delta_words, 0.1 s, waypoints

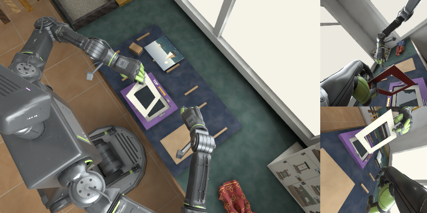R 139 916 243, 39 87 30, -59 -1 81, 30, tips 16 16 107, 16 78 107, 6 43 74, -10 40 66, -21 39 59. L -82 838 371, 52 83 -20, -73 55 40, 0, tips 17 -36 107, 20 -50 107, 7 -45 62, -10 -43 56, -22 -42 51. Base. Camera 1042, -1 95 31, 100 1 0

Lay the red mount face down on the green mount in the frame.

R right 1 tipaway 0 close 1t500499500i500500500m500500500r500500500l501500499 L right 1 down 6 tipaway 0t502483489i503513490m500500500r500500500l501501501 B500499500
